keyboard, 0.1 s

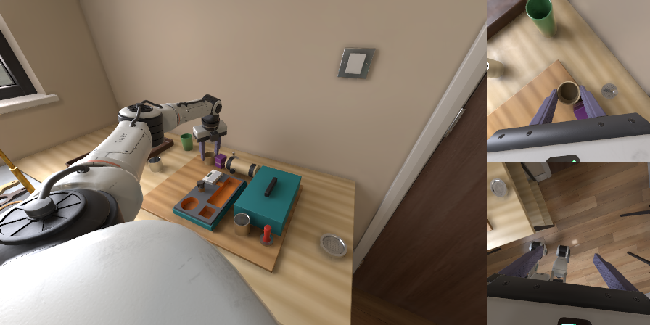R 309 274 -63, 0 100 0, 58 0 -81, 128. L -155 464 735, -15 96 23, 84 0 54, 55. Base. Head 54 34. Camera 1276, 0 57 82, 100 0 0

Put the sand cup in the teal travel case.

L> r7 x8
